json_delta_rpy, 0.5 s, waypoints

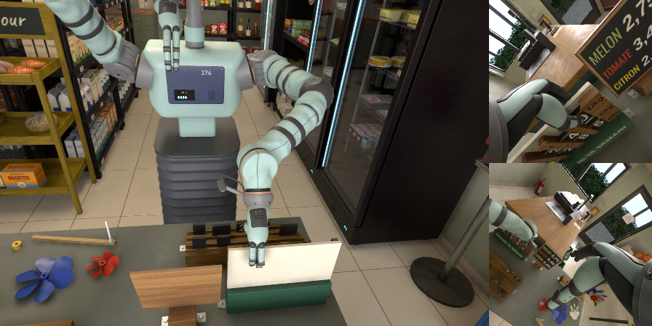R 403 -41 541, 0 0 -100, 100 0 0, 81, tips 13 -10 103, 18 89 104, 3 90 105. L 639 115 184, -2 0 -100, -100 -1 2, 21, tips 13 -21 105, 18 -55 105, 4 -55 105. Base. Camera 1074 8 701, -83 15 -53, 14 99 5

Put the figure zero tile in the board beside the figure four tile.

{"right": {"position": {"x": 1.0, "y": -0.3, "z": -0.4}, "rotation": {"roll": 0.0, "pitch": 0.2, "yaw": 0.1}}, "left": {"position": {"x": 1.1, "y": 0.8, "z": -22.5}, "rotation": {"roll": 0.0, "pitch": -0.1, "yaw": 0.0}, "grip": 0.40, "thumb": {"thumb_x": 1.0, "thumb_y": 4.1, "thumb_z": -1.3}, "index": {"index_x": 0.0, "index_y": -5.6, "index_z": 0.0}, "middle": {"middle_x": 0.0, "middle_y": -6.6, "middle_z": 0.0}}, "base": {"forward": 0.2, "left": 0.0, "turn_left": 0.0}}
